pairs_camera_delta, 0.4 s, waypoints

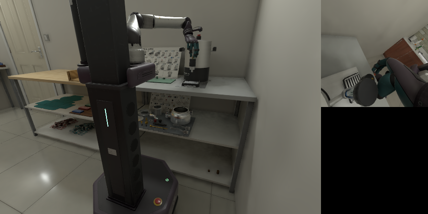R 224 -356 1025, 2 93 37, 24 35 -90, 49, tips 15 15 124, 24 79 125, 6 79 125, -10 41 65, -22 39 59. Base. Camera 1044, -2 -93 -37

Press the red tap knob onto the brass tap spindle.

position x=-18 y=-26 z=+1 rotation rx=+0.2 ry=-7.7 rz=-2.9 grip=-10 thumb thumb_x=+1 thumb_y=+8 thumb_z=-1 index index_x=+0 index_y=-5 index_z=+0 middle middle_x=+0 middle_y=-5 middle_z=+0 ring ring_x=+0 ring_y=+0 ring_z=+0 little little_x=+0 little_y=+1 little_z=+0 | base forward=+0 left=+0 turn_left=+0.0
